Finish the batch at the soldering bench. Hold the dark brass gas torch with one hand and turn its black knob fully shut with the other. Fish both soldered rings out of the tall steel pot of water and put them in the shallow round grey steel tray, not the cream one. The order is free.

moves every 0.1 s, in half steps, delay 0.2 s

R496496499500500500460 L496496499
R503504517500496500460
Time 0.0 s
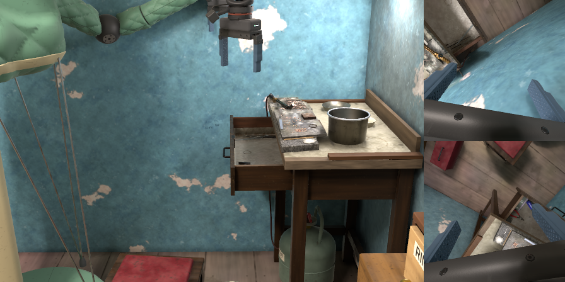C520 R516568579500600500432500573110e471433490 L506569757500600500432500573110e389561756

R515514545500490500460
R524524571500484500460
R532530585500480500500
R529528580500482498500 L498498500
R517518556500486498500
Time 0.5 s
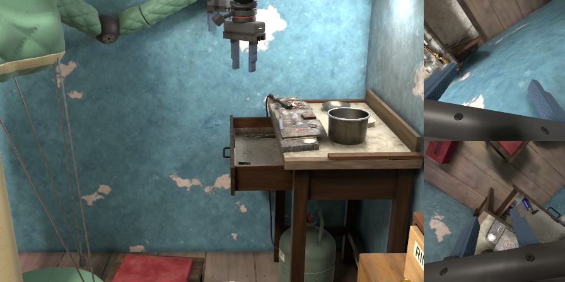C520 R519572589499600500426500567047e478443491 L506569757500600500432500573110e389561756

R508508538500490498500
R505504529500492498500
R505506529500494500500
R507508528500494500500 L498498500
R510510526500492500500
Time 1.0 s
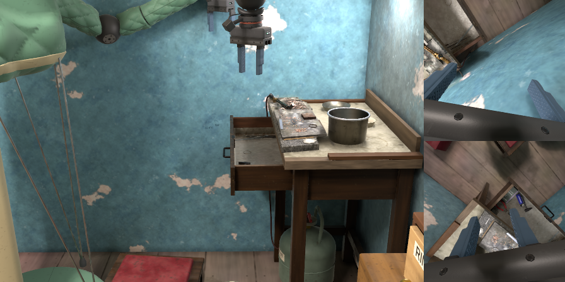C520 R524577602500600500419500559047e489469491 L506569757500600500432500573110e388561756

R514510527500492498500e497710493
R511512530500492498500e494726511 L498496500
R510510538500490498500e497704528
R509512540500490500500e503668543
R511510542500490500500
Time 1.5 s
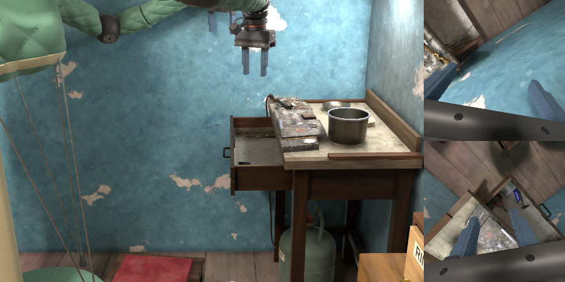C520 R528580610500600500415500553047e490505489 L507569757500600500432500573110e389561756

R517516554500488498500
R526524572500484498500
R531532591500480500500
R536534600500476500500
R537534604500476498500
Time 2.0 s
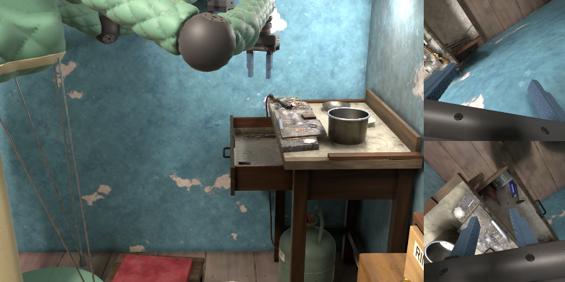C520 R533586624500600500410500543047e492537502 L506569757500600500432500573110e388561756

R535534601500476498500
R535534601500476498500
R536534600500476498500
R538534600500476498500
R538536600500476498500
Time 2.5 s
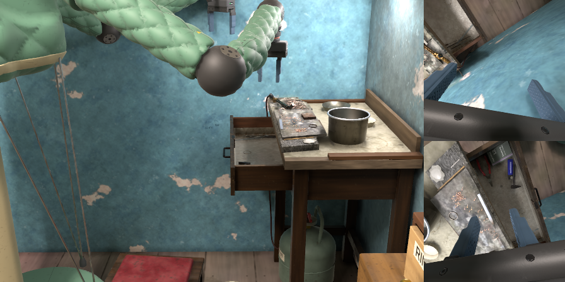C520 R544595651499600500403500523047e499558531 L506569757500600500432500573110e388561756

R538536600502476498500
R536534598502478498500
R538534600500476498500
R538536600500476498500
R538536600500476498500
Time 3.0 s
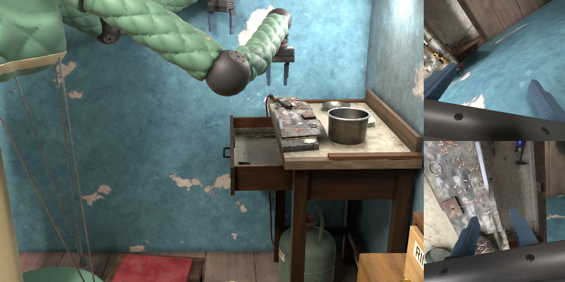C520 R554605677499600500400499502047e504566558 L506569757500600500432500573110e388561756

R538536600502478498500
R537534594502478498500
R531530580500480498500
R525520557500486498500
R512508524
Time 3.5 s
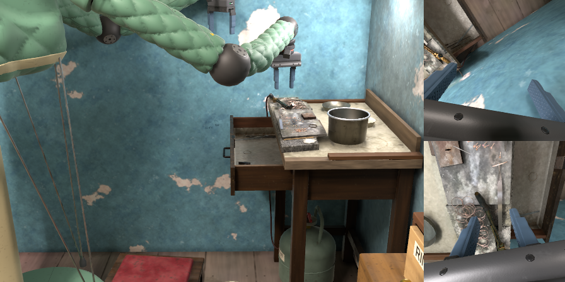C520 R564615703500600500402499481047e506566587 L506569757500600500432500573110e389561756

hold
hold
hold
hold
hold
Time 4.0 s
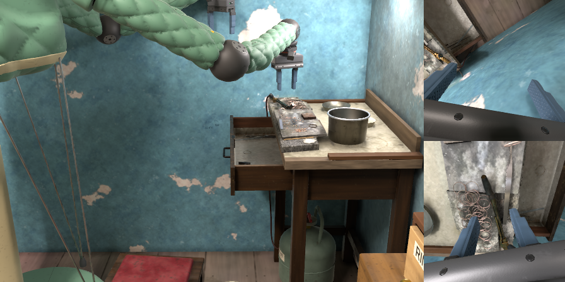C520 R566617708500600500403500477047e506565595 L506569757500600500432500573110e389561756

R496496499
R496494499
hold
hold
hold
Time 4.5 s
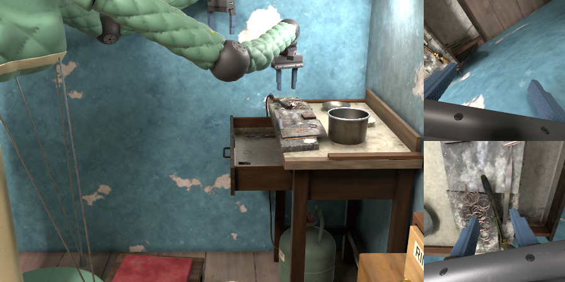C520 R566617708500600500403500477047e506565595 L506569757500600500432500573110e389561756

R498520502500498500472
R500544502
R500558502500498500500
R500556502
R498550502
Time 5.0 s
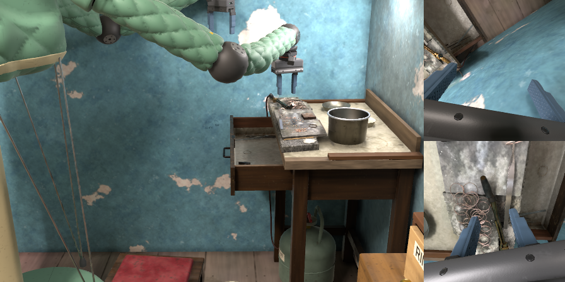C520 R567623708500600500403500476034e505566596 L506569757500600500432500573110e389561756

R498540500
R498518500
R498504500
hold
hold
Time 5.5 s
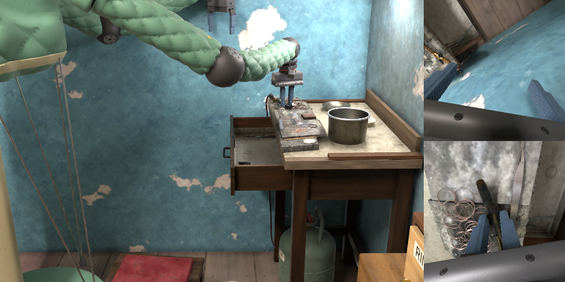C520 R567633708500600500403500476019e502569598 L506569757500600500432500573110e389561756

hold
hold
R496494499
R496492499
hold
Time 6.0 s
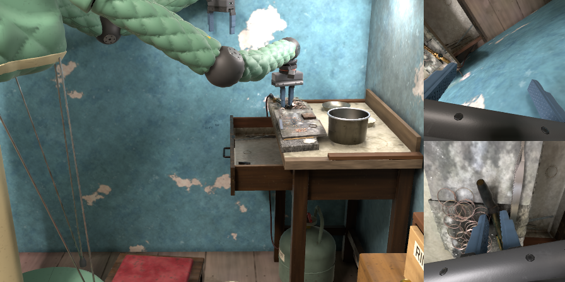C520 R567634708500600500403500476019e502569598 L506569757500600500432500573110e389561756

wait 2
R498498502
R496502501
R496506499
R496506499
R496496499
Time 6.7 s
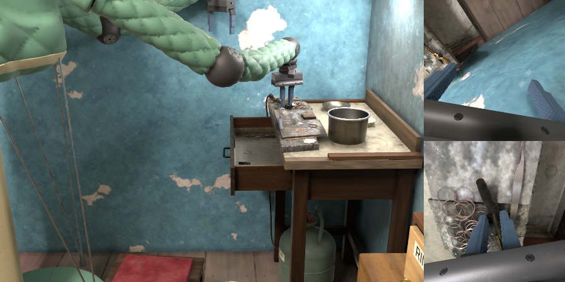C520 R567634709500600500403500476019e502570598 L506569757500600500432500573110e389561756

hold
R498496500
R498496500
hold
hold
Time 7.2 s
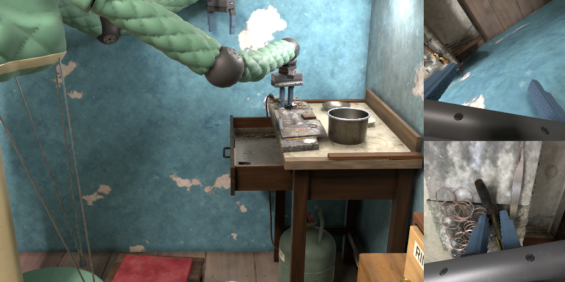C520 R566634708500600500403500476019e502570598 L506569757500600500432500573110e389561756

hold
R496494499500500500481
hold
R496496499
hold
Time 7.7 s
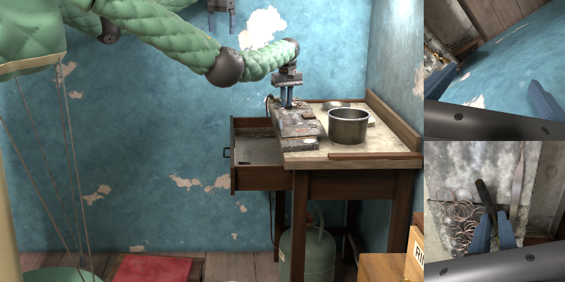C520 R566634708500600500403500476009e502570598 L506569757500600500432500573110e389561756

hold
hold
hold
R498470498 L568546457490484464460
R501444494500500502500 L636590418479470431460
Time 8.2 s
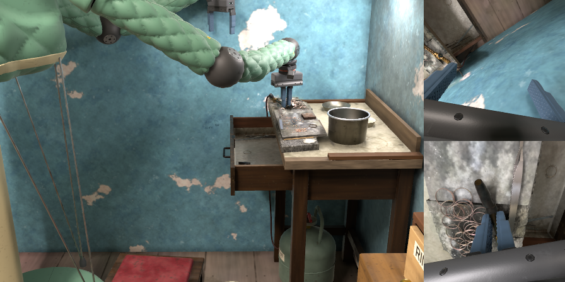C520 R566634708500600500403500476009e502570598 L506569757500600500432500573110e389561756

R509426483498500510500 L650606406474468437460
R516430468497500520500 L621580432479472460460
R521440461493500527500 L601570444480478472460
R521452459493500529500 L592566451481480479462
R513468474494500521500 L580558457485484483500e547494441
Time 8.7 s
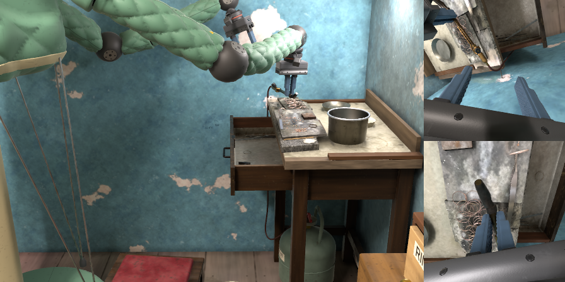C520 R569621704491600498403491475009e505565597 L535589740539591488425539553056e392576738

R502484488 L570550461490488486500e547484451
L554540469494490489500
L539528476
L521514485499498496500
R498496502502500500500 L507502495
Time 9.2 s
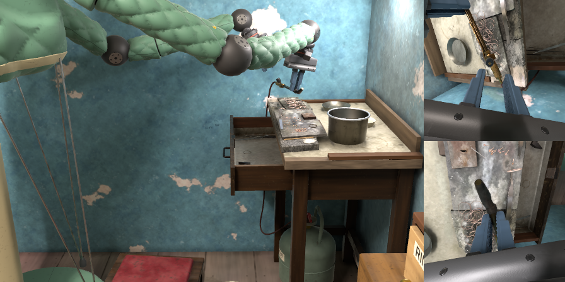C520 R572616699479598494405478476009e507561599 L554603731551585484425552540028e400577724

R498496502
hold
hold
hold
R496494499
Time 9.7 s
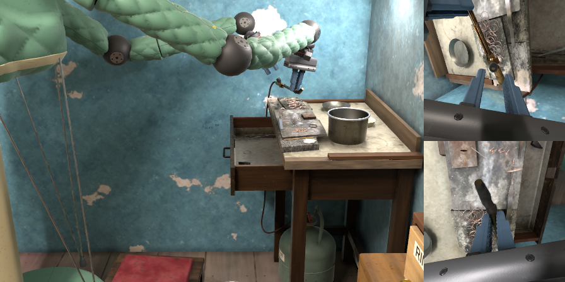C520 R572616699479598495405478476009e507561599 L556604730552584484425553539028e402577722

L494492499
hold
hold
hold
hold
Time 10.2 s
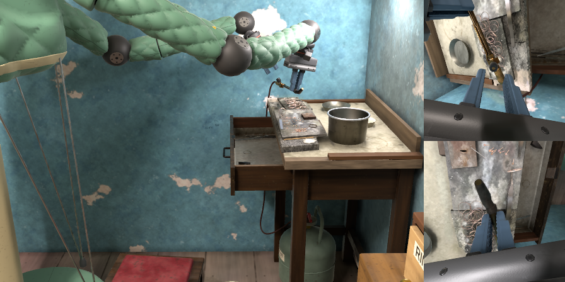C520 R572616699479598495405478476009e507561599 L556604729552584484425553539028e402577722

hold
L511518494500500502497
L524538490
L527546486
R498496500 L519538493
L509520493
L500502500
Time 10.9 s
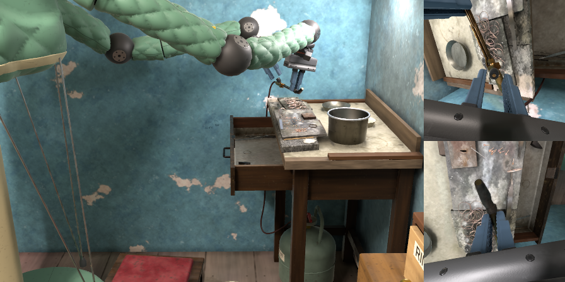C520 R572616699479598495405478476009e507561599 L560610728550585484424552539025e406574719

hold
L496494501500500500475
hold
hold
hold
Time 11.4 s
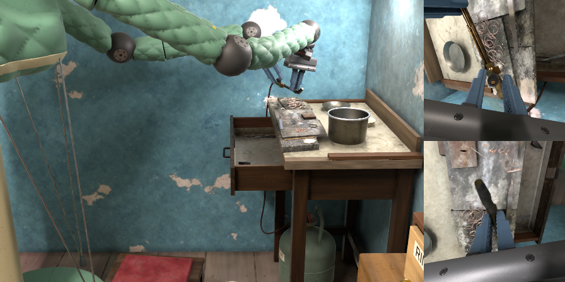C520 R572616699479598495405478476009e507561599 L561613727551585484425553539024e407574718

hold
hold
L496496499515526494500
L496496499532554489500
L496496501545578485500
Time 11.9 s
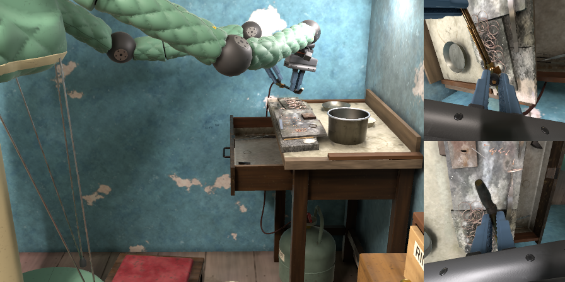C520 R572616699479598495405478476009e507561599 L562613727551585484425552541014e407573718

L496494501553590485500
L496494499558594484500
L496496499556592483500e519458521
L498494500543572487500
L496494499526546492500
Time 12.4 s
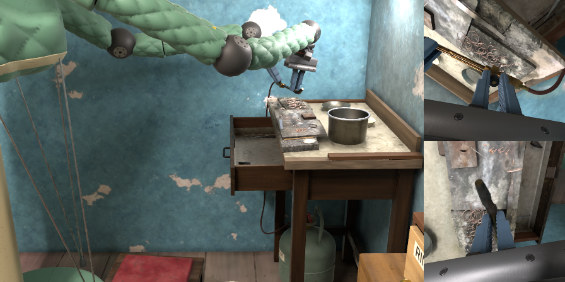C520 R572616699479598495405478476009e507561599 L561614727551585484483528594014e406570724

L496496497517532493500
L496494497515530494500
L496494497517528495500
L496494497517530495500
L497496495522540492500
